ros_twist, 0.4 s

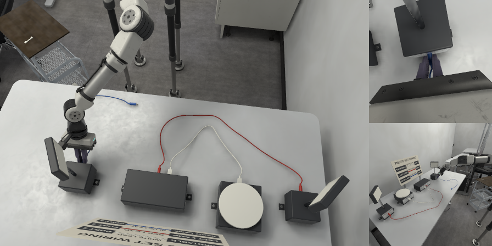R 945 -56 50, 50 1 -87, 1 -100 0, 10. Base. Camera 1255 369 1089, -45 -5 -89, -13 99 1

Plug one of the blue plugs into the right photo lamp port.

twist: {linear: {x: -0.024, y: 0.000, z: -0.001}, angular: {x: 0.00, y: 0.00, z: 0.00}}
gripper: {position: 0.000}
cmd_vel: {linear: {x: 0.001, y: 0.000}, angular: {z: 0.000}}
